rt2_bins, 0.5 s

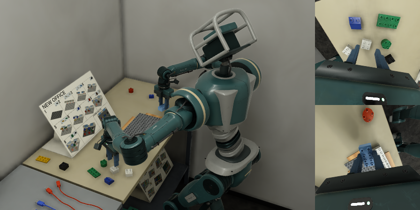R 432 -61 85, 0 -1 -100, -100 -1 0, 31. L 295 429 64, 0 0 -100, 99 -12 0, 46. Base. Camera -675 1156 1103, 59 -62 -52, -72 -69 1

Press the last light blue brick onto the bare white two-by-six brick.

0 91 176 113 129 128 187 254 128 128 128 128 128 128 149 128 128 128
